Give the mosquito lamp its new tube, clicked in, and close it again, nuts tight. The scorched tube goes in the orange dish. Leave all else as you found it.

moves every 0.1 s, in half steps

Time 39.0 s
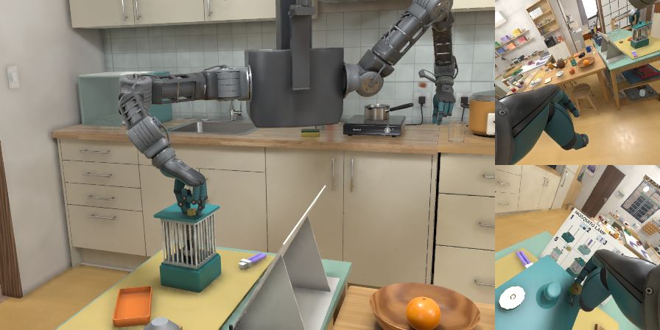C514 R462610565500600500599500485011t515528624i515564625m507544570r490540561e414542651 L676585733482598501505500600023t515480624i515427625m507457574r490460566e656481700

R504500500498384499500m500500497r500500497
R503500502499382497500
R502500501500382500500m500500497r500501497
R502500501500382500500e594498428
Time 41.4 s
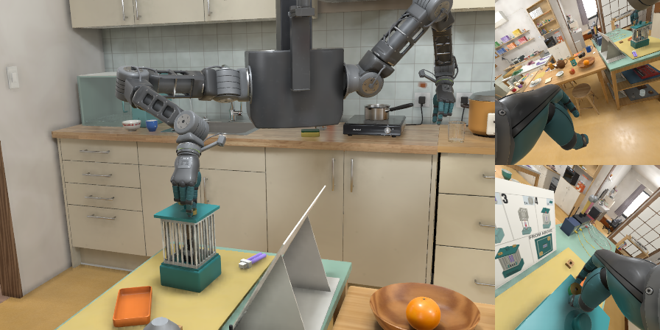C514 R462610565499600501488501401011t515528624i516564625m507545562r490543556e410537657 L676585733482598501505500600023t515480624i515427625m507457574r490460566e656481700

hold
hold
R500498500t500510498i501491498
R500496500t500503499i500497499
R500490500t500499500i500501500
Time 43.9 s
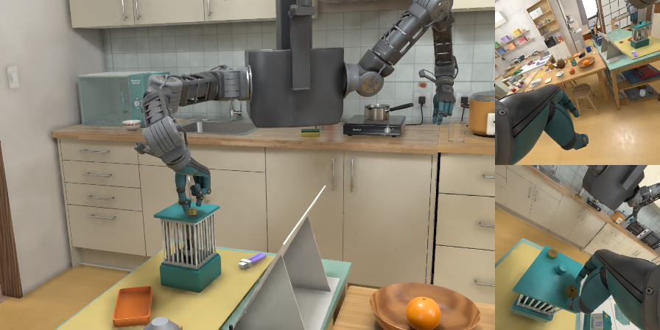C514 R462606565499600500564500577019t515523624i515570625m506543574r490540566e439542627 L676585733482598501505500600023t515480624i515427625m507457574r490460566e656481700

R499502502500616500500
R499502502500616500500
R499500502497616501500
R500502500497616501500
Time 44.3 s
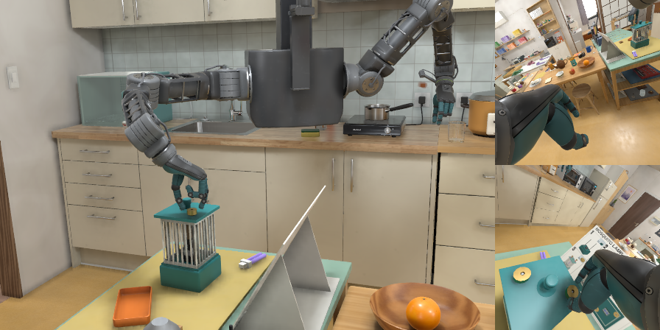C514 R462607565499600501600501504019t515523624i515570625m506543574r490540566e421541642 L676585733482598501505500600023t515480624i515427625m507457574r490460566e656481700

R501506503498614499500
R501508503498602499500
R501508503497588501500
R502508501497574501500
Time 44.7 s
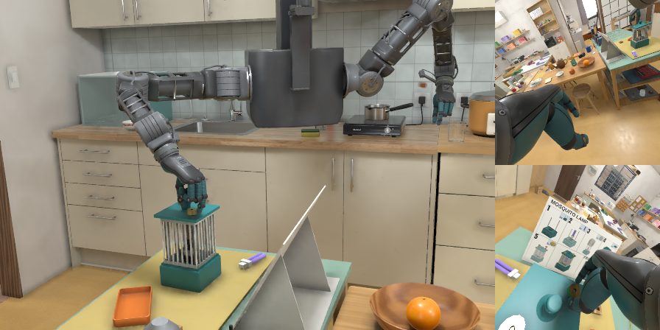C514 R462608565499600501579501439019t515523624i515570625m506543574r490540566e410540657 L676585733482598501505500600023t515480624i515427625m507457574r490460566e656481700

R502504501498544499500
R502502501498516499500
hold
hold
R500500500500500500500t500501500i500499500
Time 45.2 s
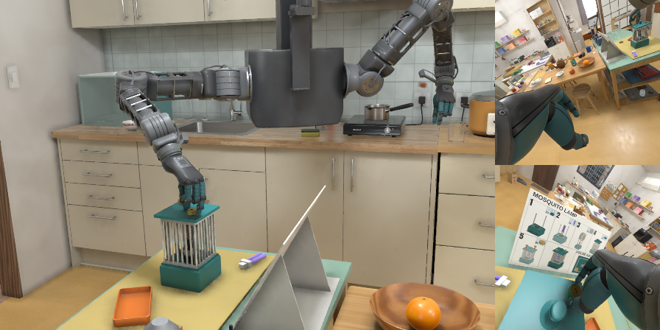C514 R463609565500600500570500429019t515523624i515570625m506543574r490540566e408540660 L676585733482598501505500600023t515480624i515427625m507457574r490460566e656481700

R501504498t500505500i500495500
R499506497
R499506497t500505500i500495500
Rt500499500i500495500
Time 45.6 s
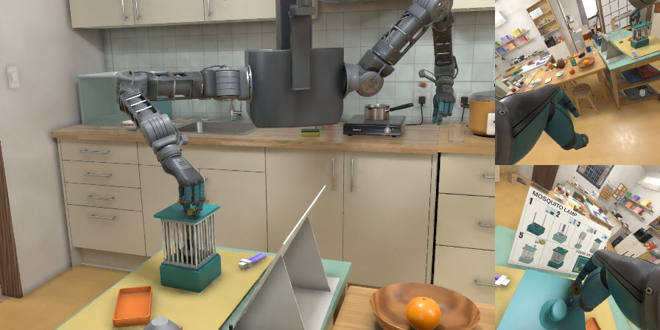C514 R462610565500600500570500429013t516526625i515566626m506543574r490540566e409540659 L676585733482598501506500600023t515480624i515427625m507457574r490460566e656481700

Ri500494500
R500500500500494500500t499504499i500497499
R499502502500468500500t500511498i501494498m500500499r500500499
R501502503500440500500t500513497i501493497m500500497r500500497
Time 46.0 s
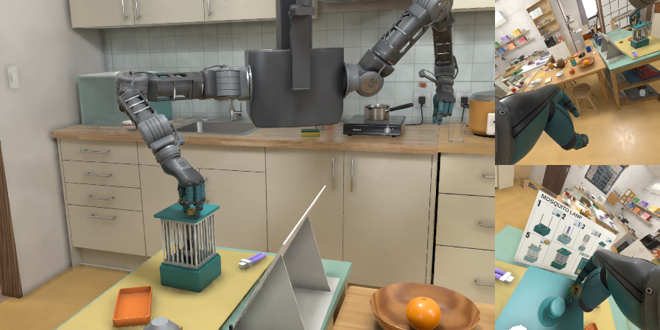C514 R462610565500600500580500440012t516527624i515564626m506543573r490540565e409540658 L676585733482598501505500600023t515480624i515427625m507457574r490460566e656481700

R503500499500420500500t500507498i501495498
R503500499500404500500t499507498i501493498m500500497r500500497
R503500499499390497500t499508498i501491498m500500497r500500497
R504498500499384497500t499510498i501490498m500500497
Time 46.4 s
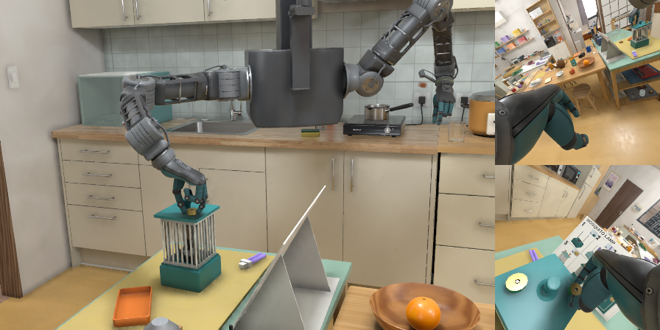C514 R462610565500600500600500505012t516527624i515564625m506543569r490540561e417543646 L676585733482598501506500600023t515480624i515427625m507457574r490460566e656481700

R504498500500382500500t500512497i502489497m500500497r500500497
R503500502500382500500t500513497i502489497m500500497r500501497
R502500501500384500500t500514496i502488496m500500497
R502500501499384502500m500500497r500501498e587494440
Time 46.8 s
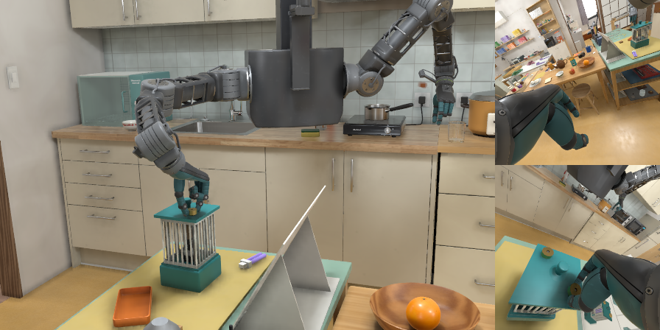C514 R462610566501600499564500577011t516527624i516563625m507543565r490541558e434545630 L676585733482598501506500600023t515480624i515427625m507457574r490460566e656481700

R502500501501382503500r500501498
R502498501501382503500t500514497m500501498
R502500501501382503500
R500498500499382502500
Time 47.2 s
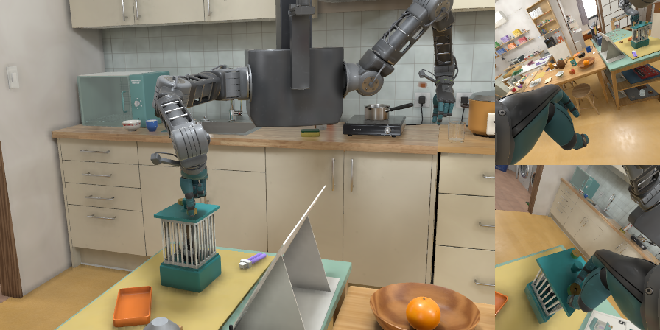C514 R462610566501600500486500599012t517527624i516563625m507544563r490542556e446543623 L676585732482598501506500600023t515480624i515427625m507457574r490460566e656480700

R500498500499382502500
R500500500499382502500e482464510
R498500499499382502500
R498500499499382502500
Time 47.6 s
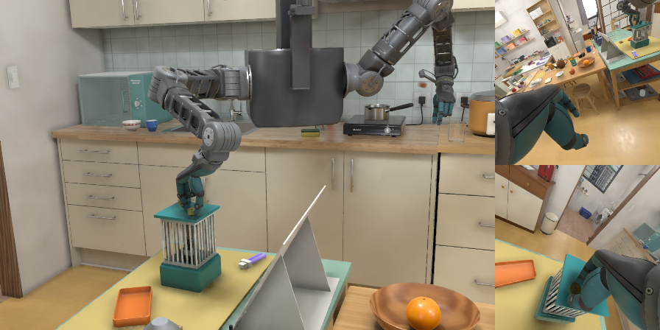C514 R462610566501600501417500556011t517528624i515564625m507544563r490542556e443537625 L676585733482598501505500600023t515480624i515427625m507457574r490460566e656481700

R498500499497384501500
R498500499497384501500
R499500497498382499500
R499498497500382500500
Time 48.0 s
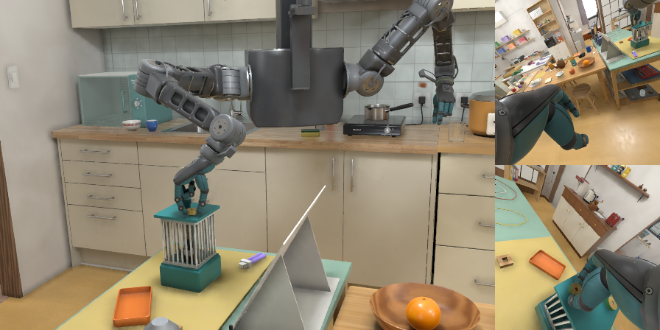C514 R462610565500600501403500477011t516528624i515564625m507544563r490542556e432532633 L676585733482598501505500600023t515480624i515427625m507457574r490460566e656481700

R498498499498382499500
R500500500498384499500
R501500498498384499500e423524587
R501500498498386499500
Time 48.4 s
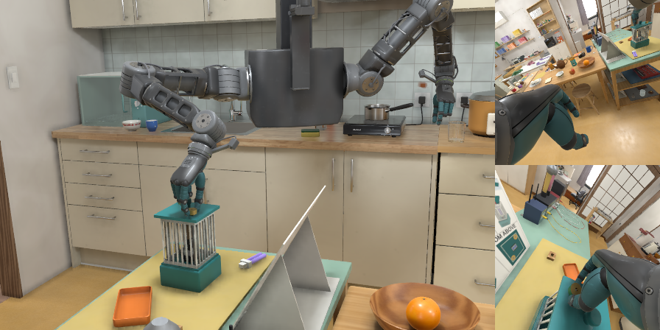C514 R462610565499600501451500413011t515528624i515564625m507544563r490542556e417533648 L676585733482598501505500600023t515480624i515427625m507457574r490460566e656481700

R500498500498394499500
R498498499498432499500
R499498497499472497500
hold
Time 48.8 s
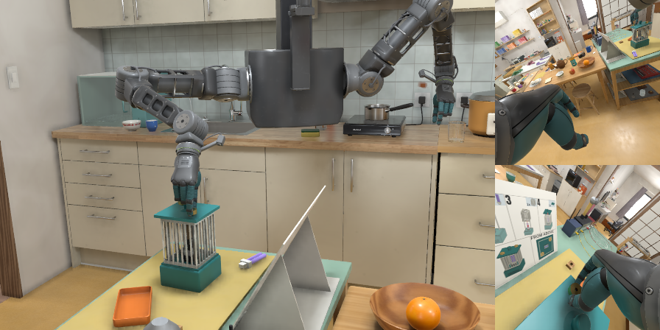C514 R462610565500600500489500401011t516528624i515564625m507544563r490542556e410536657 L676585733482598501505500600023t515480624i515427625m507457574r490460566e656481700

R498498499498500499500t499509498i501492498m500501500r500501499
Rt499505499i501495499r500501500
Rt499506499i501494499m500500501r500500501
Rt499505499i501495499
R500498500t500502499i500498499r500499500
R502496501t500499500i500501500m500500499r500500499
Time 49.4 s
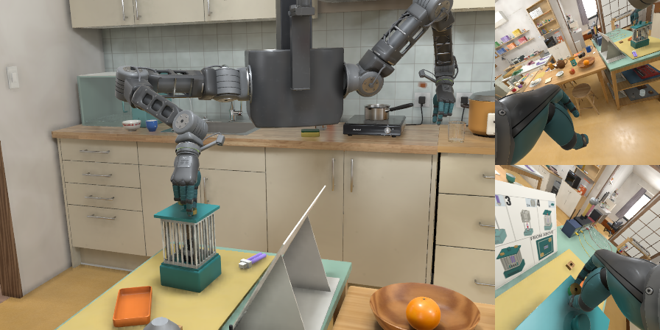C514 R462609565500600500489500401013t516527625i515564625m507545564r490542557e410537658 L676585733482598501505500600023t515480624i515427625m507457574r490460566e656481700

R502490501t500497500i500503500
R500484500500508500500t500496500i500504500
R500486500501546498500e513500478
R502488501501588498500m500499504r500499503e534496446
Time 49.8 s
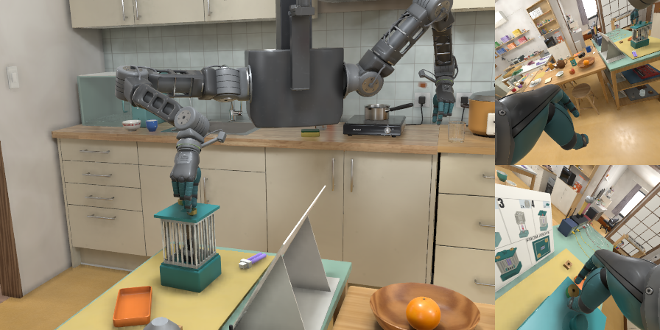C514 R462607565500600500477500403019t515523625i515569625m507545563r490542556e410536657 L676585733482598501506500600023t515480624i515427625m507457574r490460566e656481700

R503492499500612500500i500501500m500499506r500499505
R503492499501616503500t500501500i500501500m500500506r500499505
R502498501501618503500m500500506r500499506
R502500501501618503500m500500506r500499505e580488420
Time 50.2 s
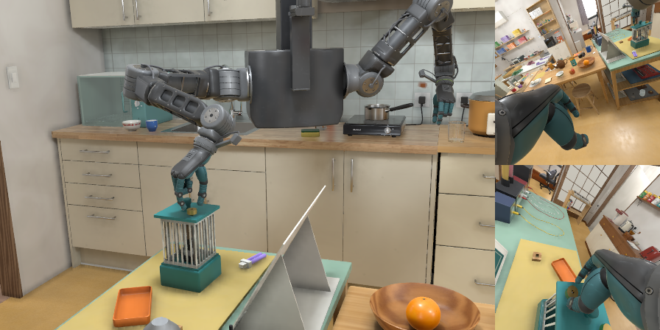C514 R462605565501600500414501449019t515523624i515570625m507544570r490541562e422535641 L676585733482598501506500600023t515480624i515427625m507457574r490460566e656481700

R502502501501618503500m500500502r500499504
R503500499501616503500m499500502r500500502
R502504501502616501500e569510450
R501502503502616501500m500500502e568500456
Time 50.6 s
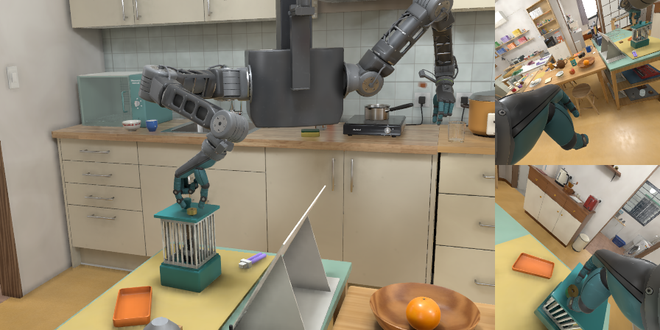C514 R462606565500600499404501529018t516523625i515570625m506543573r490540566e437535629 L676585733482598501506500600023t515480624i515427625m507457574r490460566e656481700

R500500500502616501500e563494465
R500500500502616501500
R501498498500616500500
R500502500500616500500
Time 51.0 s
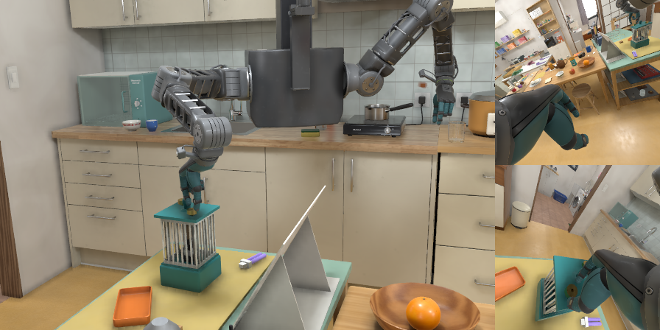C514 R463606565500600500458500591019t516523625i515570625m507544574r490540566e447537623 L676585733482598501506500600023t515480624i515427625m507457574r490460566e656481700

R500502500500616500500
R499502502500616500500e478516510 Le499500502
R497500501500616500500
R497500501500616500500
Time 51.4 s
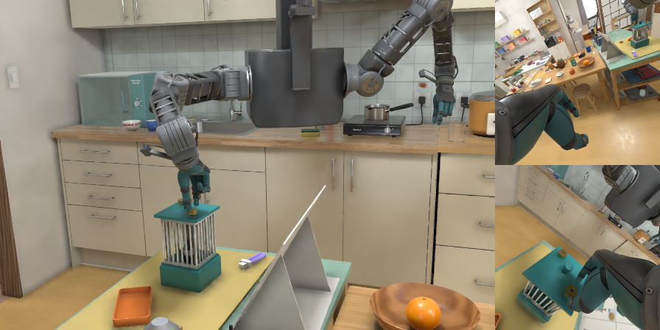C514 R463606565500600500538501592019t516523625i515570625m507544574r490540566e442541625 L676585733482598501505500600023t515480624i515427625m507457574r490460566e656481700

R498502499500616500500
R500502500500616500500
R499500502500616500500
R499500502498616499500
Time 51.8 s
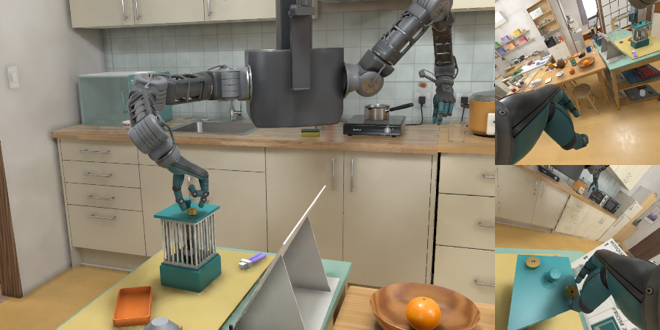C514 R462606565499600501594501534019t516523625i515570625m507544574r490540566e425541637 L676585733482598501505500600023t515480624i515427625m507457574r490460566e656481700

R499502502498616499500
R499506502498614499500
R502508501497600501500
R502510501497586501500
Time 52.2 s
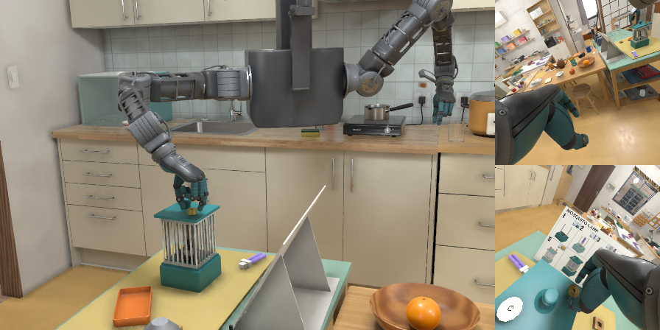C514 R462608565499600501590501457019t516523625i515570625m507544574r490540566e412540654 L676585733482598501505500600023t515480624i515427625m507457574r490460566e656481700

R502508501497574501500
R502504501497546498500
R502500501498518499500
hold
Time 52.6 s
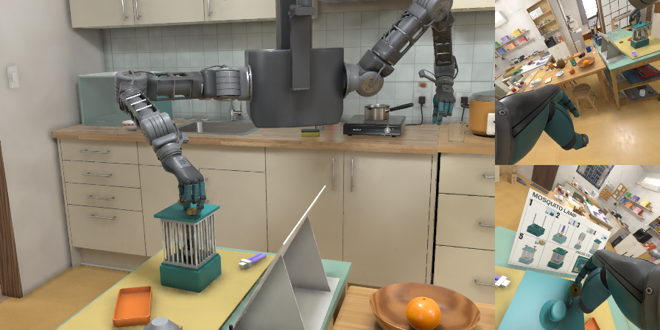C514 R462609565500600500570500429019t516523625i515570625m507544574r490540566e408540660 L676585733482598501505500600023t515480624i515427625m507457574r490460566e656481700

hold
R502500501
hold
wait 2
R500504500t500505500i500495500
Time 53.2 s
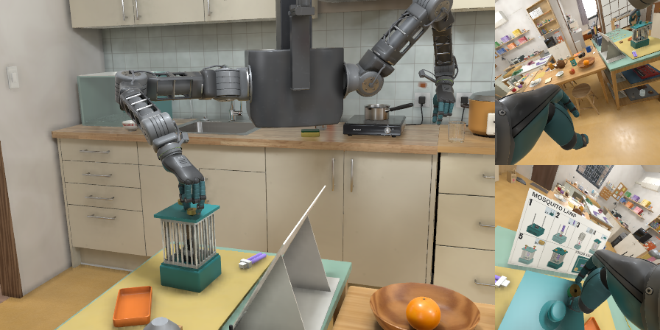C514 R463608565500600500570500429018t516524625i515570625m507544574r490540566e408540660 L676585733482598501505500600023t515480624i515427625m507457574r490460566e656481700

R499508502
Rt500505500i500495500
R500502500498500499500t499499500i500495500
Rt499503499i500497499
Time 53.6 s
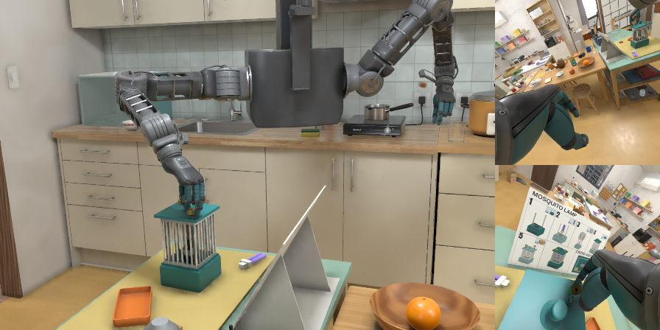C514 R463609565500600499570499429014t516526625i515565626m507544574r490540566e408540660 L676585733482598501505500600023t515480624i515427625m507457574r490460566e656481700

R500502500500494500500t500508498i501494498m500500498r500500499
R497502501502468501500t501513497i501491497m500500497r500500497
R500500500500440500500t501513497i501490497m500500497
R503500499499420497500t500512497i502489497m500500497r500500497
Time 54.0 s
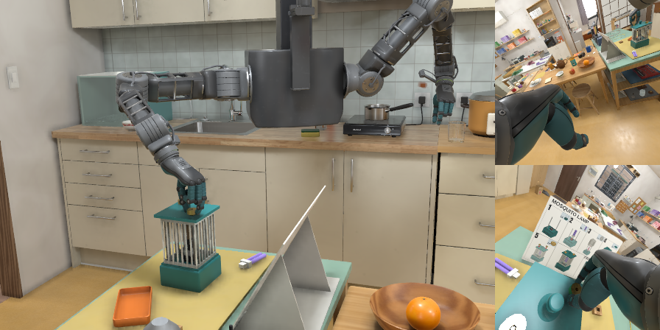C514 R462610566500600500587500451011t517528624i515565625m507544571r490540563e410541657 L676585733482598501506500600023t515480624i515427625m507457574r490460566e656481700

R503500499499404497500i502488497m500500497r500500497
R503500499500390500500t499512497m500500497
R504500500500382500500m500500497r500500497
R504500500500382500500m500500497e585504408
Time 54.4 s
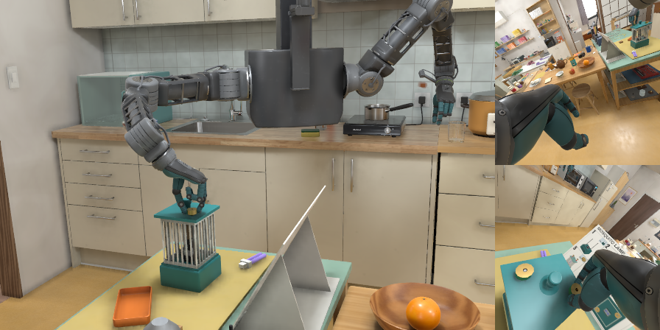C514 R462610566500600499597500526011t517528624i516564625m507544568r490540560e420544643 L676585733482598501506500600023t515480624i515427625m507457574r490460566e656481700

R504500500500382500500m500500497r500501497
R504500500500382500500
R503500502500382500500i501490497m500500497r500501498
R503500502500382500500
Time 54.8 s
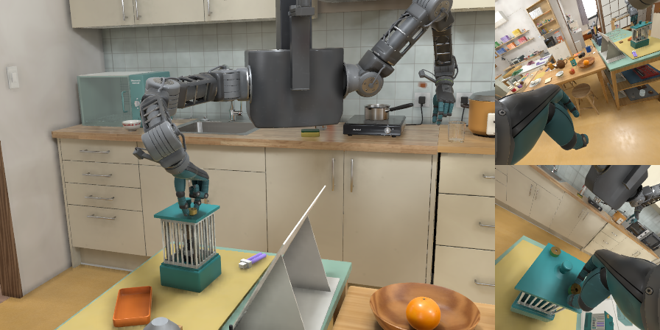C514 R462609566501600499547500588011t517527625i515563625m507544564r490542557e438544628 L676585732482598501506500600023t515480624i515427625m507457574r490460566e656481700

R503500502501382503500
R505500503501382503500t498513496m500501499r500501499
R503500502501382503500e517474494
R501500503499382502500
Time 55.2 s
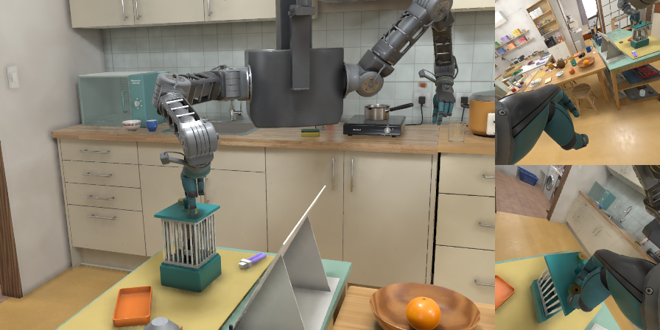C514 R462609566501600499466501594012t517527624i515564625m507545563r490543556e446542623 L676585732482598501505500600023t515480624i515427625m507457574r490460566e656481700

R501502503499382502500
R499502502499382502500e472464516
R499502502499382502500
R499500502500382500500t496513497r500501500
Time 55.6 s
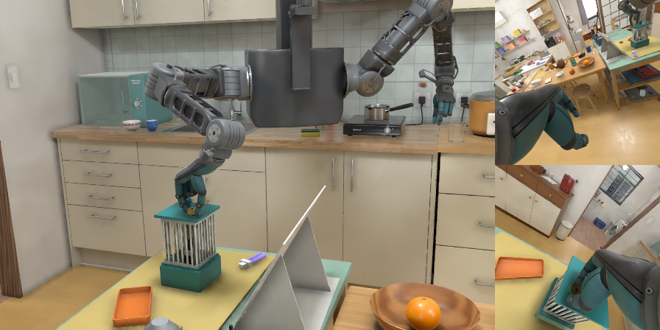C514 R462609565501600499408501538012t518528624i515564625m507545563r490543556e440534627 L676585732482598501505500600023t515480624i515427625m507457574r490460566e656481701

R498500503502382501500
R498502503499382502500
R499502502500382500500
R496500502500382500500
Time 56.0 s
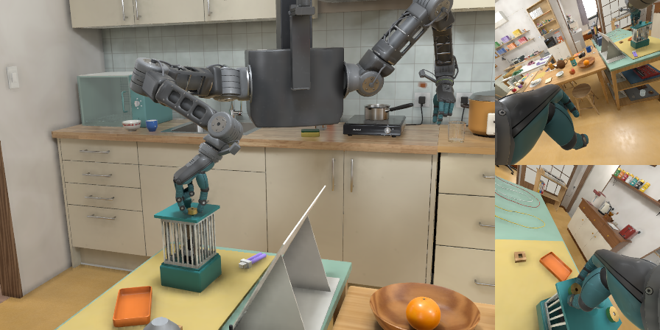C514 R462609565500600500409501458012t517528624i515564625m507545563r490543556e428531636 L676585732482598501505500600023t515480624i515427625m507457574r490460566e656480700

R498502503498382499500e420522580
R498502503498382499500
R496502502498384499500
R495500501498394499500
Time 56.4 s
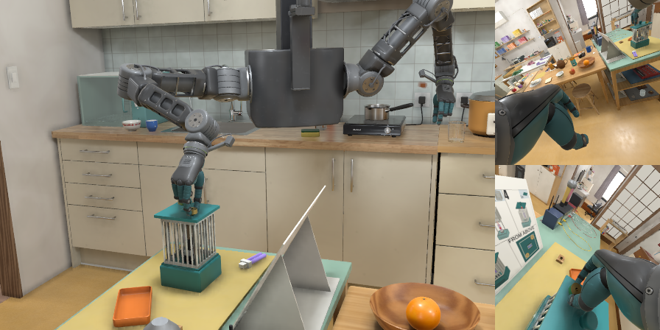C514 R463609565500600500469500405011t516528624i515564625m507545563r490543556e413535652 L676585733482598501505500600023t515480624i515427625m507457574r490460566e656481700

R495500501498432499500
R496500500
Ri502488496
R496500500498500499500
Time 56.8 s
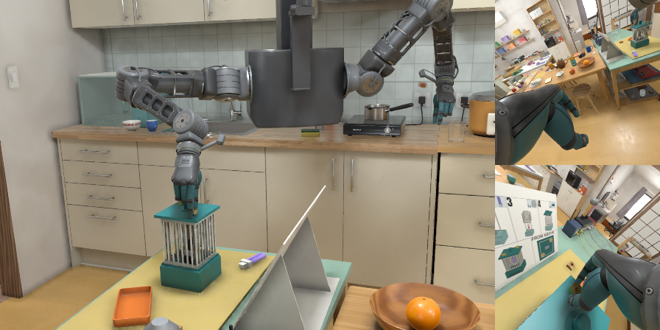C514 R463609565500600500489500401011t516528624i515564625m507545563r490543556e410536658 L677585733482598501505500600023t515480624i515427625m507457574r490460566e656481700

hold
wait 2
Rt497509498i501491498
R497496501t499503499i500497499
R497490501t500499500i500501500
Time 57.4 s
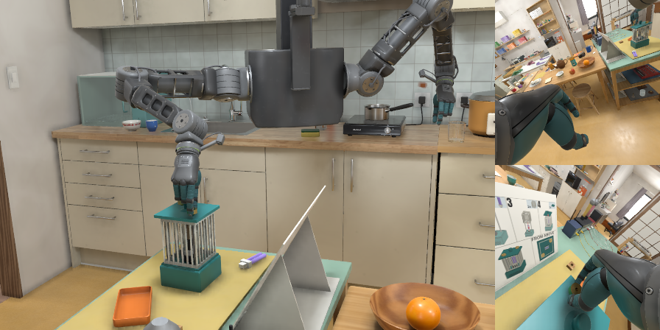C514 R463609565501600500489500401012t516528625i515565625m507545563r490543556e409537658 L677585733482598501505500600023t515480624i515427625m507457574r490460566e656481700

R498484499500508500500t500497500i500503500
R498482499502546501500t500496500i500503500e514498476
R501486498502588501500e531496448
R504492500500612500500m500499505r500498504e552488424
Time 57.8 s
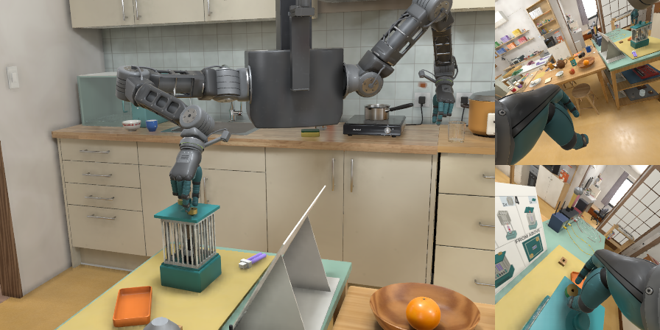C514 R462606565501600501460501408018t516524625i515569625m507545563r490543556e412536654 L676585733482598501506500600023t515480624i515427625m507457574r490460566e656481700

R503494499499616502500t499499500i500501500m500498507r500499505
R500496500501618503500i500501500m500498508r500499505
R502498501501618503500m499500506r500499505e576494422
R503500499501618503500m499500502r500499505
